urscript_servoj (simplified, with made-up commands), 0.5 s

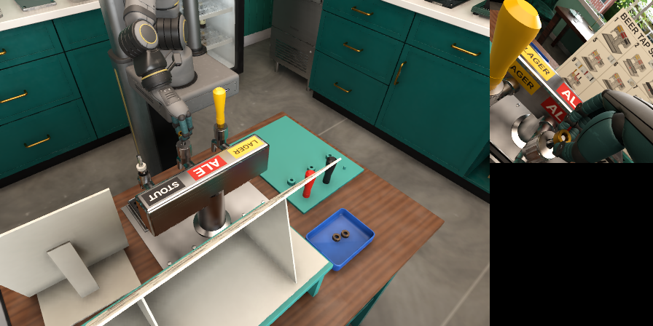R joints 41 2 3 121 42 34 -68, 420 -184 247, 0 0 -100, 100 0 0, 12, tips 12 25 105, 20 50 106, 5 49 105. Torso joints 553. Base. Camera 968 -458 747, -54 46 -71, 63 77 2
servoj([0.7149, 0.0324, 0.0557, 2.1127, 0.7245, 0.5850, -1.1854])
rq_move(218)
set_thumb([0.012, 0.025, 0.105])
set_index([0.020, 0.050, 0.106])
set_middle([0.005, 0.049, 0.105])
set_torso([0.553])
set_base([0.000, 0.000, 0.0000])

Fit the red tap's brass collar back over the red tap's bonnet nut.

servoj([0.7156, 0.0598, 0.0578, 2.1311, 0.7706, 0.5500, -1.2409])
rq_move(255)
set_thumb([0.013, 0.035, 0.103])
set_index([0.018, 0.042, 0.103])
set_middle([0.005, 0.047, 0.104])
set_base([0.000, 0.000, -0.0001])
